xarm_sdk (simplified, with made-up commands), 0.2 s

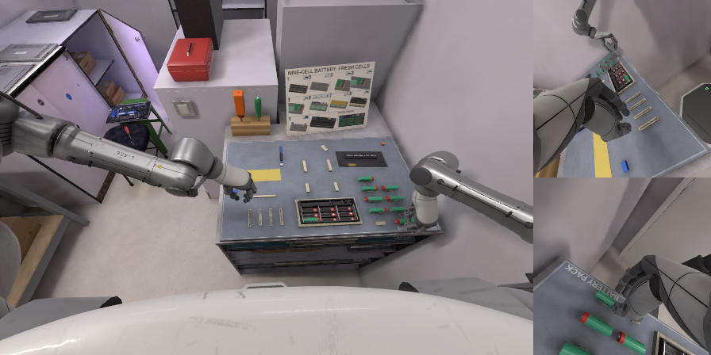R 372 -518 69, 17 0 -99, -99 0 -17, 21, tips 16 32 134, 25 69 135, 7 69 135, -11 43 71. L 444 67 147, 0 0 -100, 2 100 0, 12, tips 16 -36 134, 25 -65 135, 6 -65 135, -11 -44 71. Base. Camera 125 -5 751, 55 -2 -84, -4 -100 0
right.set_servo_cartesian([372.1, -518.3, 68.7, -170.2, -0.1, -89.8])
right.set_gripper_position(171)
right.move_thumb(15.6, 32.3, 133.8)
right.move_index(25.4, 69.3, 135.1)
right.move_middle(7.1, 69.4, 135.2)
right.move_ring(-10.9, 43.4, 71.1)
left.set_servo_cartesian([444.3, 66.8, 147.0, 180.0, -0.1, 179.1])
left.set_gripper_position(100)
left.move_thumb(16.2, -36.5, 134.0)
left.move_index(25.4, -64.8, 135.4)
left.move_middle(6.5, -65.0, 134.8)
left.move_ring(-10.7, -43.6, 71.2)
base.move(0.0, 0.0, 0.0)

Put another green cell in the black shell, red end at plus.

right.set_servo_cartesian([373.3, -525.2, 58.6, -170.2, 0.0, -89.8])
right.set_gripper_position(200)
right.move_thumb(15.6, 30.3, 133.8)
right.move_index(25.4, 71.3, 135.1)
right.move_middle(7.1, 71.4, 135.2)
right.move_ring(-10.9, 43.2, 71.1)
left.move_thumb(16.1, -37.1, 133.4)
left.move_index(25.3, -64.3, 135.3)
left.move_ring(-10.6, -43.5, 70.4)
